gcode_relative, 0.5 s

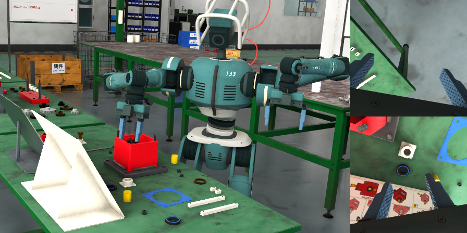R 584 -214 180, 17 -3 -99, 18 98 0, 55. L 425 309 253, 0 -2 -100, 1 100 -2, 110. Base. Camera 2150 353 654, -94 -24 -23, -26 96 6

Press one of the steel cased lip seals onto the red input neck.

T1 G91 G1 X48.8 Y-36.1 Z-94.9 A0.0 B0.0 C0.0 S58.1
